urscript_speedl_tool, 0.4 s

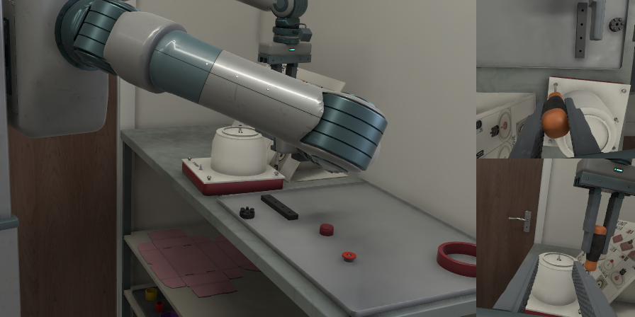R 96 356 1477, -42 5 91, 91 0 42, 50. L 125 345 1612, 0 100 0, -82 0 -57, 29. Base. Camera 554, 2 28 96, 100 -5 0

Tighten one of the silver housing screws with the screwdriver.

speedl(in_tool([0.000, 0.000, 0.000, 0.00, 0.00, 0.00]), a=5) # right
rq_move(155) # right
speedl(in_tool([-0.004, 0.000, 0.026, 0.01, 0.00, 0.03]), a=5) # left
rq_move(218) # left
set_base([0.000, 0.000, 0.000])
